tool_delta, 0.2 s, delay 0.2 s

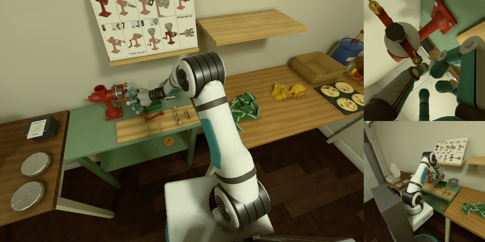R -299 635 598, -93 36 8, -6 6 -100, 20, tips 0 0 146, 26 -8 108, 16 22 108, -16 21 108, -25 -9 108. Base. Head -9 54. Camera 789, 0 81 59, 100 0 0

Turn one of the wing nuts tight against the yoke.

R510481483500499499503t500502498i499499500m500500500r500500500l501501500 B500500500
